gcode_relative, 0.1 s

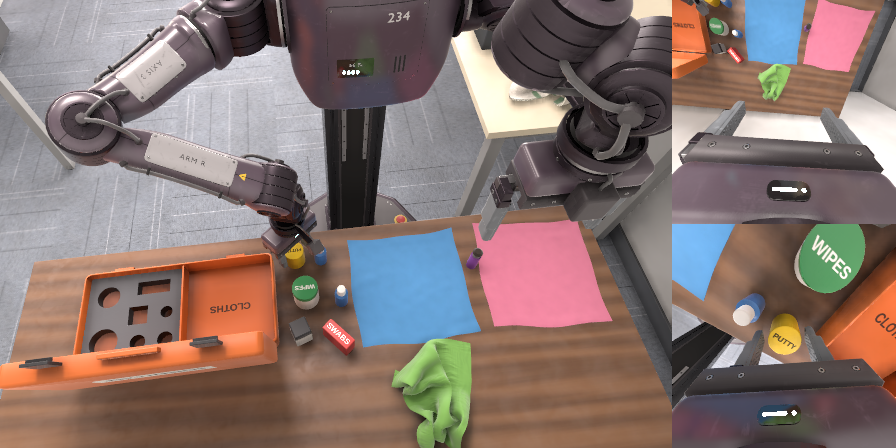R 305 -188 41, 0 0 -100, 64 -77 0, 58. L 537 117 493, 0 0 -100, 0 100 0, 110. Base. Camera 770 -135 939, -50 5 -86, 12 99 -2

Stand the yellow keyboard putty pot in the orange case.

T1 G91 G1 X0.0 Y0.0 Z0.0 A0.0 B0.0 C0.0 S55.3
